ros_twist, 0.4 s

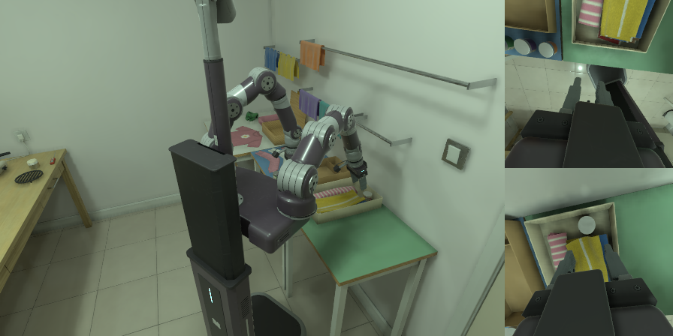R 606 -165 124, 26 -14 -96, -50 -87 -1, 57. L 387 66 192, 0 -1 -100, -55 -84 1, 30. Base. Camera -569 -632 927, 61 61 -50, 68 -73 -6

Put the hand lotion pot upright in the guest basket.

right_twist: {linear: {x: -0.011, y: 0.005, z: 0.003}, angular: {x: 0.01, y: 0.02, z: 0.00}}
right_gripper: {position: 0.057}
left_twist: {linear: {x: 0.000, y: 0.000, z: 0.000}, angular: {x: 0.00, y: 0.00, z: 0.00}}
left_gripper: {position: 0.030}
cmd_vel: {linear: {x: 0.000, y: 0.000}, angular: {z: 0.000}}
